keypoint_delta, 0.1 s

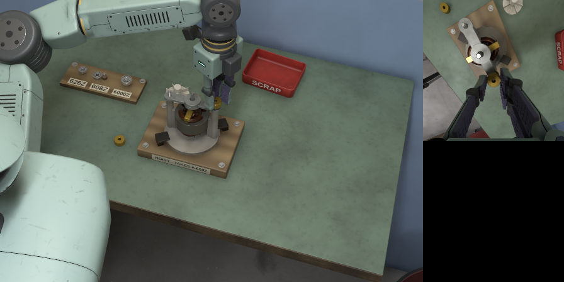R 37 1002 928, 0 100 0, 70 0 71, 23. Base. Camera 1166, 2 78 63, 100 -3 0

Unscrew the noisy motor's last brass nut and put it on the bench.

R502484499501500508501500492 B500500500
